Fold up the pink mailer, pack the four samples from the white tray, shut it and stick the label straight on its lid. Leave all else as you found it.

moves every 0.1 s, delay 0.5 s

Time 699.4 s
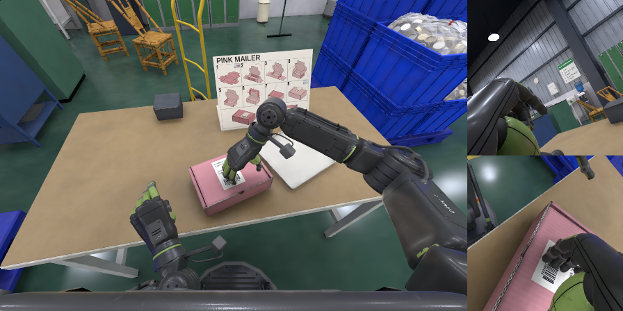C551 R513624331518598506410519461074t515502624i521592626m504591625r488592622l472593608e589582305 L454609306465550579535586462033t515486624i515420625m506456574r490460566l479460559e409618229 E500552

hold
hold
Ri500499499m500502501 L502499500
hold
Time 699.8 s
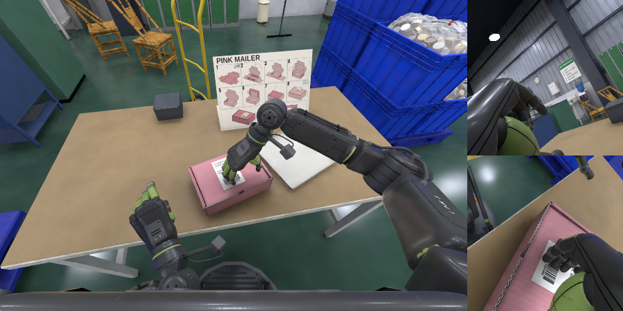C551 R513624331517598506410518460075t515502624i521592626m504591625r488592622l472593608e589582305 L454609306464550579535586462033t515486624i515420625m506456574r490460566l479460559e409618229 E500552

Rm500503502
Ri500501500
Ri500501501
R501503500
R502497500 L500500500
R502489500m500504501
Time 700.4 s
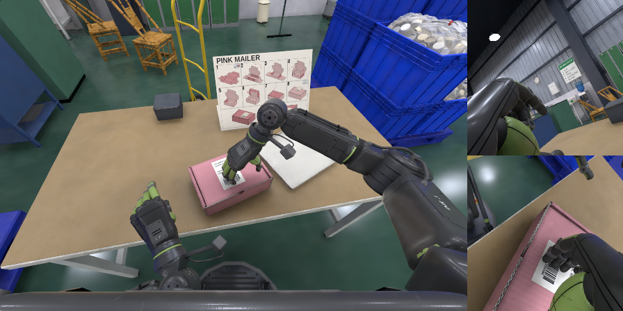C551 R513624331516598506410518461074t515502624i521591625m504591625r488592622l472593608e589582305 L454609306464550579535586462033t515486624i515420625m506456574r490460566l479460559e410618229 E500552

R503477501e502485506
R507470502m500499499
R521474507m500498499
R534479512m500498499
R541483514
R542485515 L501499499
